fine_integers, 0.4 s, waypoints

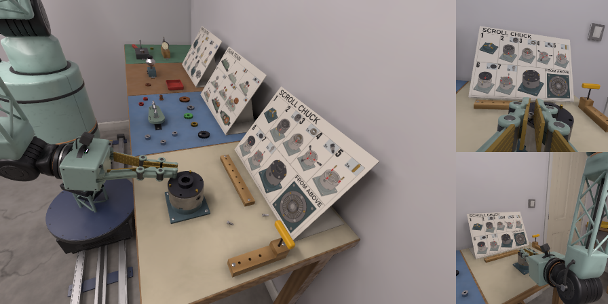R -234 -676 976, 41 -90 -17, -91 -42 -1, 8. Base. Camera -640 -920 1419, 77 15 -62, 27 -96 9
-23408,-67600,97634,16647,-10769,14111,826,0,0,0

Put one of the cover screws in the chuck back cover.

-23401,-67600,97639,16645,-10795,14074,2365,10,9,2
